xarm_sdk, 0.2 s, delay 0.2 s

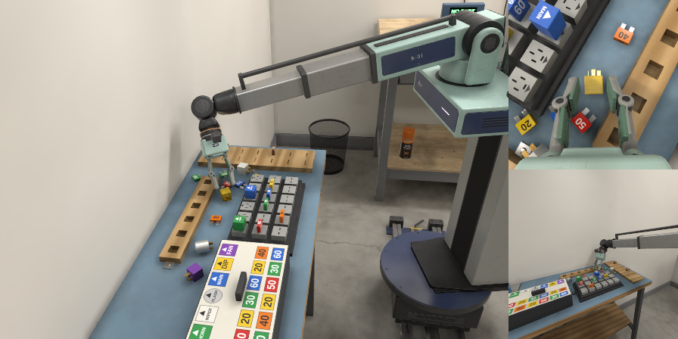R 807 208 871, -19 61 -77, 95 30 -1, 37. Base. Camera 709 1254 1588, 0 -84 -54, -100 3 -6
arm.set_servo_cartesian([806.5, 208.0, 870.9, -179.6, -39.8, 107.1])
arm.set_gripper_position(326)
base.move(0.0, 0.0, 0.0)

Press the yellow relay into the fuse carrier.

arm.set_servo_cartesian([806.8, 208.2, 841.9, -179.6, -39.8, 107.2])
